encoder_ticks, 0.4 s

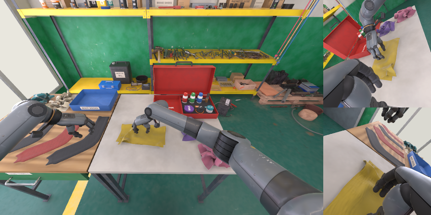R joints 58 14 -60 66 79 -54 -37, 589 122 855, 0 3 -100, 9 100 3, 45, tips 17 16 124, 26 77 125, 6 78 124, -13 40 67. L joints -2 66 7 113 92 -73 -39, 486 374 974, 0 1 -100, -56 83 1, 28, tips 17 -24 123, 26 -69 124, 6 -69 124, -13 -40 66. Torso joints 700. Base. Head 0 42. Camera 134 1 1462, 74 0 -67, 0 -100 0
2703,2210,1371,2793,2947,1435,1625,45,17,16,124,26,77,125,6,78,124,-13,40,67,2020,2804,2124,3328,3093,1215,1604,28,17,-24,123,26,-69,124,6,-69,124,-13,-40,66,700,0,0,2048,2049,2527

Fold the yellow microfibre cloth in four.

2696,2197,1366,2770,2943,1450,1607,45,17,16,123,27,78,125,6,77,125,-13,40,67,2020,2804,2124,3328,3094,1215,1604,28,17,-25,123,25,-70,124,6,-69,124,-13,-41,66,701,0,0,2048,2048,2526
